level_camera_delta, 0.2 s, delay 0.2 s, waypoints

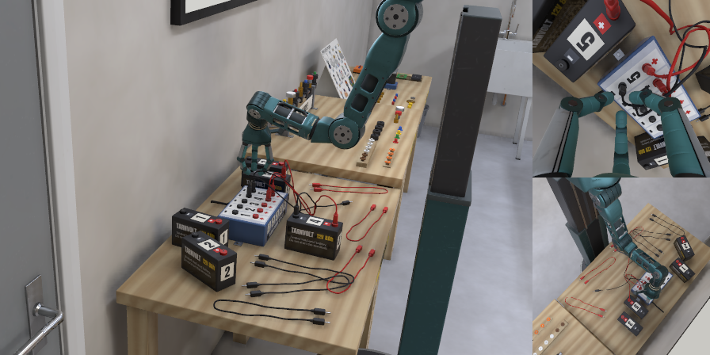R 10 740 1799, -1 100 0, 4 0 -100, 27, tips 0 -22 152, 19 11 152, -19 11 152. Base. Camera 888, 3 39 92, 100 -6 0

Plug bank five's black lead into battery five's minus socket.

R525436514505511498499t500500500i500500500m499500500 B500500500
